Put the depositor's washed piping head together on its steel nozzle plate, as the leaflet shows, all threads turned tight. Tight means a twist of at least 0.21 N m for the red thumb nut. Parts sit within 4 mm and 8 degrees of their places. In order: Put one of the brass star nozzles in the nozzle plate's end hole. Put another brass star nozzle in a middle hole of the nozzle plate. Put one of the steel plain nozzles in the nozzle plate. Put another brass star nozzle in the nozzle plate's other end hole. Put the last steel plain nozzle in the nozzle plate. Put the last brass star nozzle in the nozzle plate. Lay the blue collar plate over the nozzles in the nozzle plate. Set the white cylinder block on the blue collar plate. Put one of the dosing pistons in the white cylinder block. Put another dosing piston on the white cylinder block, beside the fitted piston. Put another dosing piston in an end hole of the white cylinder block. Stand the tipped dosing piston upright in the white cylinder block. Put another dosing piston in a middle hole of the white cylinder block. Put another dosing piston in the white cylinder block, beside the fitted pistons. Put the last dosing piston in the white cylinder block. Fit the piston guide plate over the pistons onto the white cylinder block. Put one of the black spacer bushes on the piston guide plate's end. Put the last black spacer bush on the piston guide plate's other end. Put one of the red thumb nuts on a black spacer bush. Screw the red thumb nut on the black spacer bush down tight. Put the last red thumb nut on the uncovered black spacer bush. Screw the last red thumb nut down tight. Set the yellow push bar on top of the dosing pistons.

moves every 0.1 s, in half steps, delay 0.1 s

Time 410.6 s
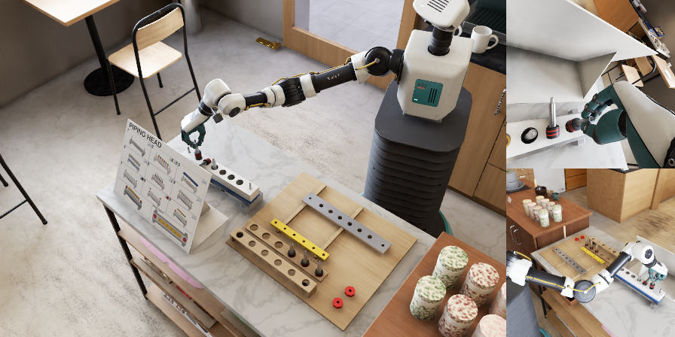C546 R428798568500600499402500479004t515536624i524554625m506556625r490543556l478542551e516780613

R504516500501500498500
R504526500
R504528500
R503532502
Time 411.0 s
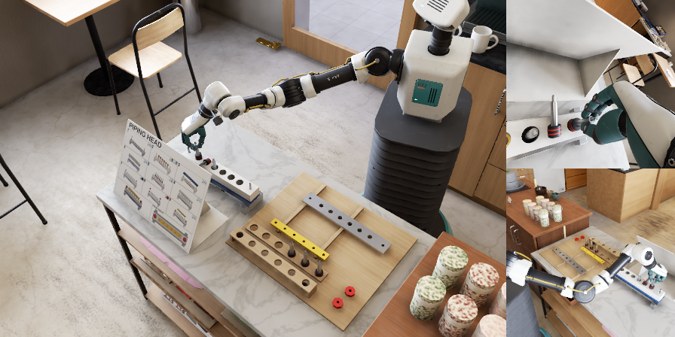C546 R428802568501600500402501479004t515536624i524554625m506556625r490543556l478542551e517781613

R503528502t500509498i499496499m500495498
R503520502t500503499i500499499m500498499
R503510502t500499500i500501500m500501500
Rt500497500i500503500m500503500
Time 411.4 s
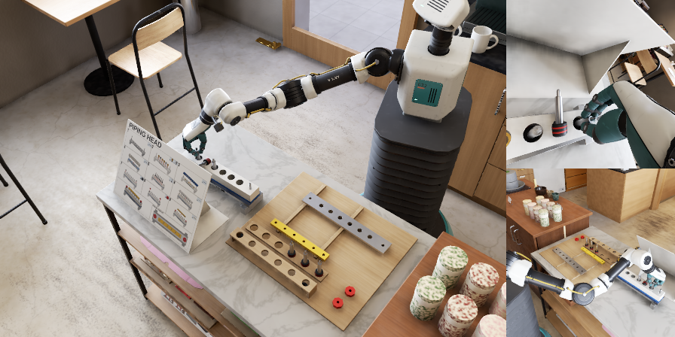C546 R428808568501600500402501479004t515536625i524555625m506557626r490543556l478542551e518783615

R504498500t500495500i500505500m500505500
Rt500490500i500513500m500511500r500499502l500500502
Rt500492500i500510500m500509500r500498506l501498505
Rt500496500m500505500r500498504l500498503
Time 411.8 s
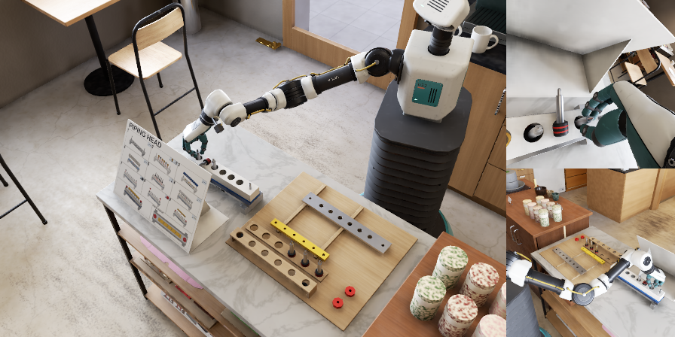C546 R428809568501600500402501479015t515531625i524561625m506562626r490543556l478542551e518784615

Rr500498507l501498505
Rl500500503
R505494503r500499505
Rr500500502l500500502
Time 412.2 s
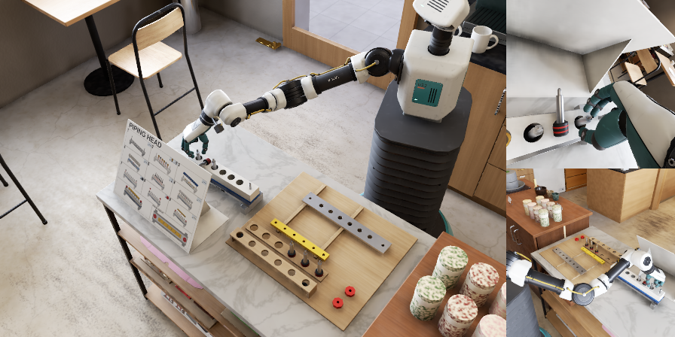C546 R428809568501600500402501479025t515526625i524567625m506567626r490540564l479540557e518784615

Rl501499502
Rl500500501
Rl500499501
R503492502
R503480502
